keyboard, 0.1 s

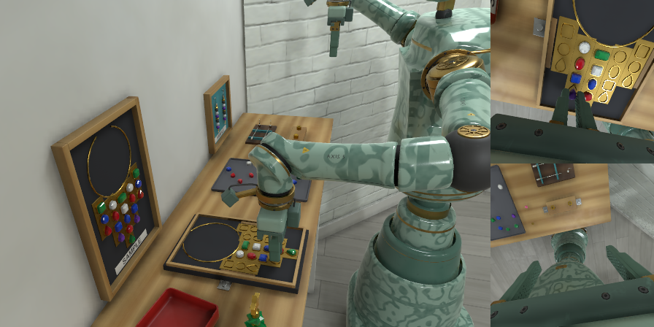R 260 257 1151, 0 100 0, 25 0 97, 110. L 42 516 558, 1 100 -1, 25 0 97, 12. Base. Camera 558, -2 49 87, 100 4 0

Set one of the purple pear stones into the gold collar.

L> f2 x5
